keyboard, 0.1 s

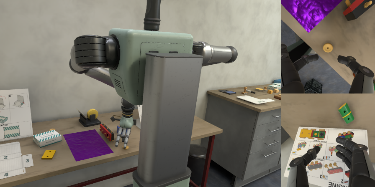R 233 478 1429, -1 91 41, -85 21 -49, 44, tips 0 -32 145, 23 29 146, 0 30 146, -23 29 146. L -42 610 1137, 0 100 1, 23 -1 97, 46, tips 0 33 129, 23 -103 129, 0 -31 131, -23 -102 129. Base. Camera 669, 2 28 96, 100 -7 0

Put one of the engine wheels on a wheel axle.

L> f3
